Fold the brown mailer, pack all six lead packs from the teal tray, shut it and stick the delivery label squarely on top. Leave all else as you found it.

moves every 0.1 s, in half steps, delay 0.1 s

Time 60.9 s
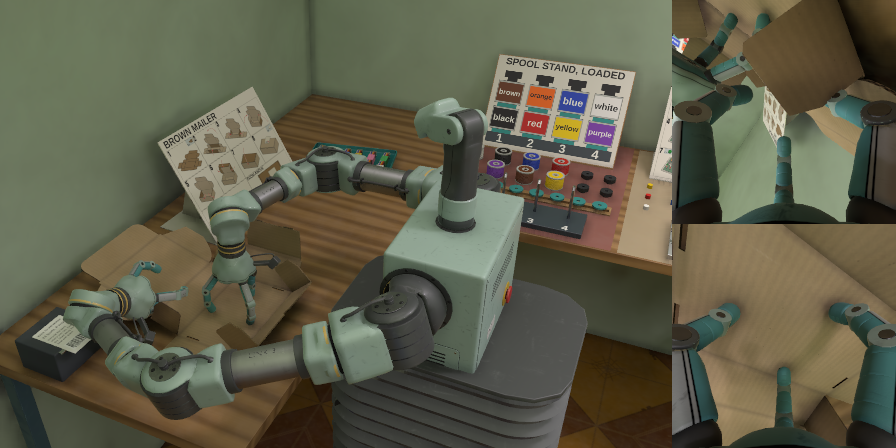C532 R442749559499600500457499410098t500443647i550529646m451528647e494688607 L406729550536543583448583480073t500546647i538478647m462478647e435702451

L568482468510514521500
L569490466511518522500
Rm500504500 L570498464511520522500
Ri492502501 L570508464511522522500
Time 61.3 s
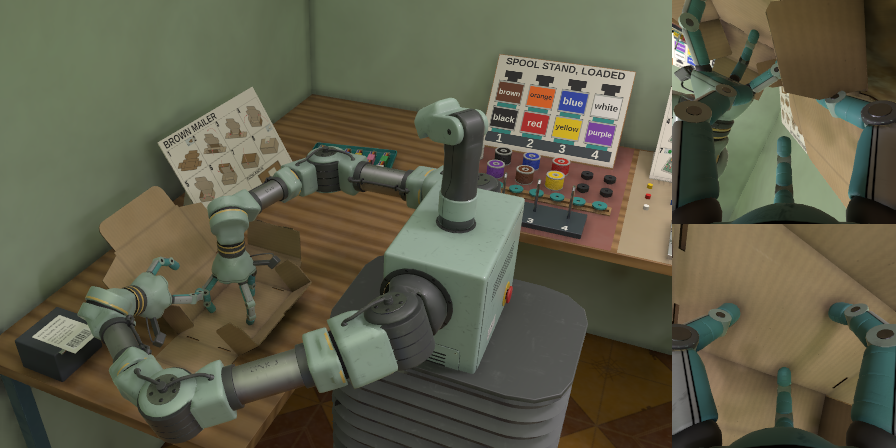C532 R442749559500600499457499410098t500443647i550529647m451529647e494688607 L416725545537543583436576489072t500543646i538478647m462478647e436702440

L566516464510522519500
L559522470509522518500
Rt500497500 L544524476507516513500t500501501
R502524501m501503501 L530520486505512507500t500502501
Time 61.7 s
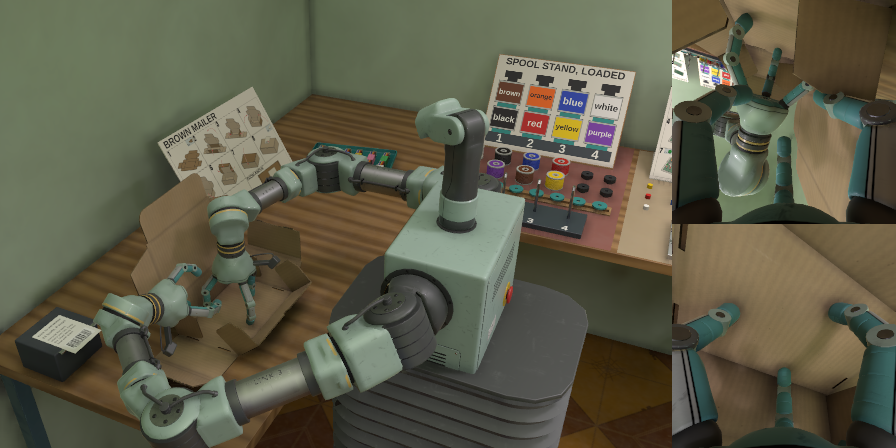C532 R442749559500600499457499410099t500443647i550528647m450529646e494688607 L427726539541542581426567503070t500541646i538478647m462478647e439704432

R502508501i492502501 L515516492t500503501
R504490502t500502500i493499501m504499501 Lt500504501
R502464501t500512500i489495500m511494500 Lt500505501
R502434501499500502500i491494500m510494500
